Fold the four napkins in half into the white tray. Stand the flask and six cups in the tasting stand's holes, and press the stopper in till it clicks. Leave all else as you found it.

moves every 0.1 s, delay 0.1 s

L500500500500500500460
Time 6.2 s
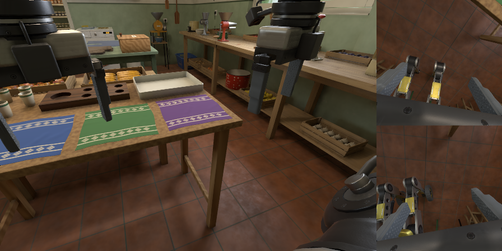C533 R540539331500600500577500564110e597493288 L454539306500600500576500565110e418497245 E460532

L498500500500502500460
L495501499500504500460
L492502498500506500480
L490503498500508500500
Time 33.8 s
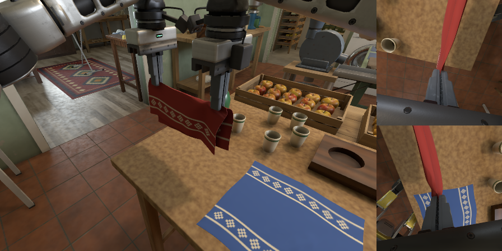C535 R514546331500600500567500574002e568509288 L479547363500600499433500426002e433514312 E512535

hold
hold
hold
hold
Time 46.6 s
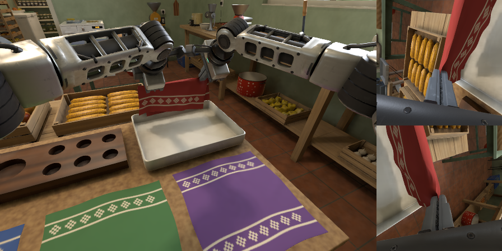C535 R511558405473571565472429565002e572527314 L467558386472571565527571435002e440522292 E488535

hold
hold
hold
R501501499 L500502498499500500500
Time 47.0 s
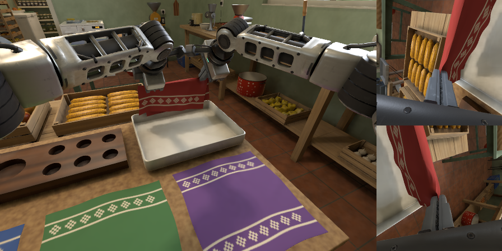C535 R511558405473571565472429565002e572527314 L467558386472571565527571435002e440522292 E488535

R501503497498499500500 L501503497498500499500
R502505495497499499500 L502504495497500498500
R503505493497500499500 L502505494496500499500
R503505492496500498500 L503506492496500499500
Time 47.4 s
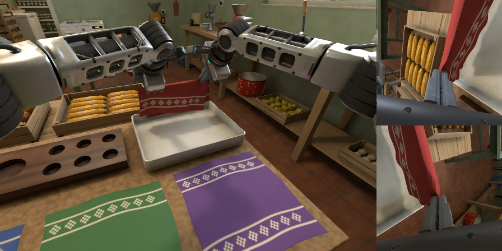C535 R511559403473573563471432567002e572527314 L468559385474573563529568433002e440522292 E488535

R504507492496500498500 L504507491496500498500
R503508491496500498500 L503508491496500498500
R504511491495500498500 L503510492495500498500e498500499
R504513493495500498500 L503513492495500498500e499501500
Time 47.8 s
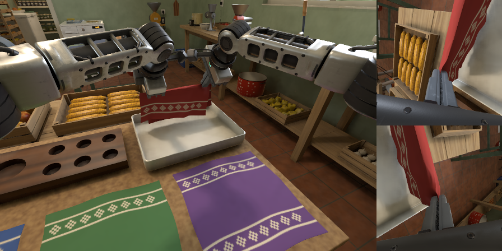C535 R513562399475577558470437571002e574527313 L469562381476578558530563428002e439523292 E488535

R503514493496500499500 L503514493496500498500
R503515493497500499500 L503515493497500499500
R503515493497500498500 L503515493497500499500
R504514492497500498500 L503514492497500499500
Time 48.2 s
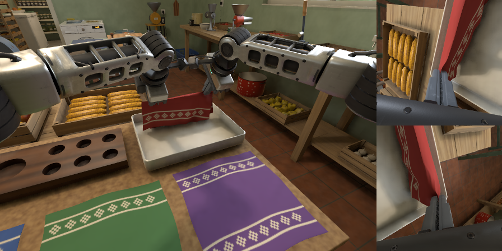C535 R514568396477581554468441575002e575529313 L470568378477581554531558425002e438524292 E488535

R504512490498500499500e507499498 L504512490498500499500
R505511489498500499500 L505511488498500499500
R505510488498500499500 L505511488497500499500
R505512487497500499500 L505511488497500499500
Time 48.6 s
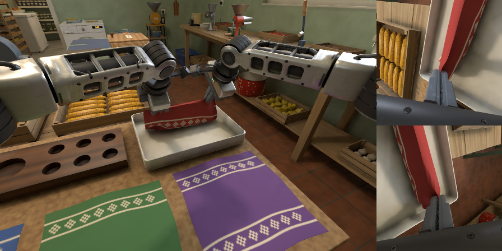C535 R516573392479583551467445577002e578529312 L472573373479584551532555423002e436526292 E488535

R505512488497500499500 L505511488498500499500
R505511488497500499500 L504511488498500499500
R505511488 L505511488497500499500
R505511488498500499500 L505511488497500499500
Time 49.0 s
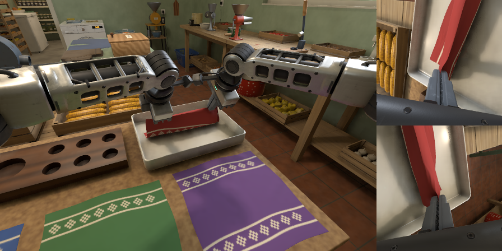C535 R518578386480586548467448579002e582530311 L474578368480586548533552421002e433528292 E488535

R505511488497500499500 L505511487498500499500e498500501
R505511488497500499500 L505511488498500499500
R506511488498500499500 L505510488498500499500
R505511488498500499500 L505511487497500499500
